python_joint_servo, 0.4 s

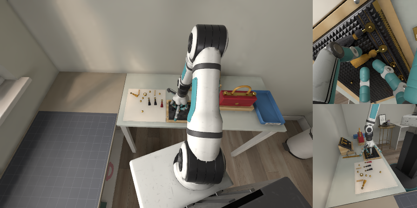R joints 23 49 111 0 19 86, 489 -184 39, 0 0 -100, -33 -94 0, 28, tips 0 -22 146, 111 -36 131, 13 18 147, -13 18 146, -111 -36 130. Torso joints 750. Camera 9 161 924, 52 -19 -83, -34 -94 0
arm.servo_j([0.408, 0.857, 1.942, 0.003, 0.339, 1.501])
arm.gripper.move(0.028)
arm.move_thumb(0.000, -0.022, 0.146)
arm.move_index(0.111, -0.036, 0.131)
arm.move_middle(0.013, 0.018, 0.147)
arm.move_ring(-0.013, 0.018, 0.146)
arm.move_little(-0.111, -0.036, 0.130)
torso.move(0.750)

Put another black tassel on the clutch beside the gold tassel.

arm.servo_j([0.364, 0.793, 1.952, 0.002, 0.395, 1.529])
arm.move_index(0.113, -0.036, 0.130)
arm.move_middle(0.013, 0.018, 0.146)
arm.move_little(-0.112, -0.037, 0.130)
